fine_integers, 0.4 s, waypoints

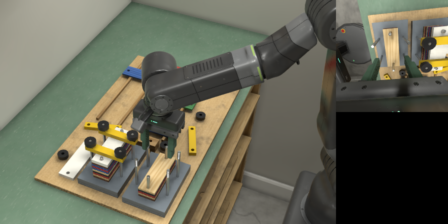R 494 152 151, 0 0 -100, 100 1 0, 56. Base. Camera 153 911 1008, 29 -69 -66, -91 -41 3
49361,15151,15076,22150,22270,-34,5572,0,0,0

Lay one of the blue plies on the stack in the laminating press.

49916,14116,15520,23102,21286,-72,5572,19,-14,5
